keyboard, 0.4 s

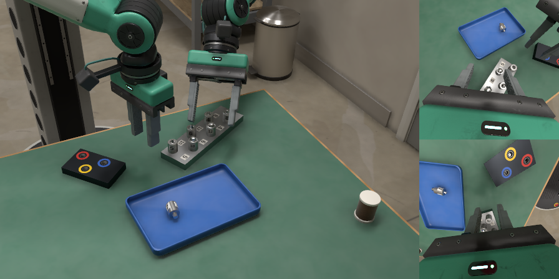R -102 513 657, 0 100 0, -72 0 70, 34. L 16 514 711, -11 72 -68, -98 4 19, 65. Camera 594, 2 62 78, 100 -2 0

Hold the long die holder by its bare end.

R> d71 f6 w31 e26 x3 L> d34 r2 w82 e16 j2 z13
